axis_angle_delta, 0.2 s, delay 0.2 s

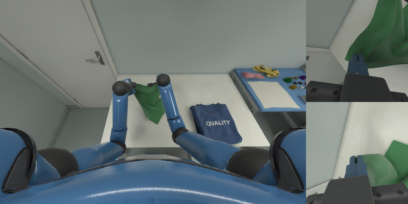R 657 -72 1060, 69 -7 -72, -66 -48 -58, 4. L 578 139 1090, 69 -8 -72, -69 -38 -62, 2. Base. Head 0 57. Camera 100 0 1632, 54 0 -84, 0 -100 0

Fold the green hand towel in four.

right position: 1.3 -3.4 4.2; rotation: 0.54 -0.45 -0.71 11.1; gripper: 0.0
left position: 4.0 -1.7 3.6; rotation: 0.49 -0.55 -0.68 9.7; gripper: 0.0
base: 0.0 0.0 0.0
head: 0.2 0.0
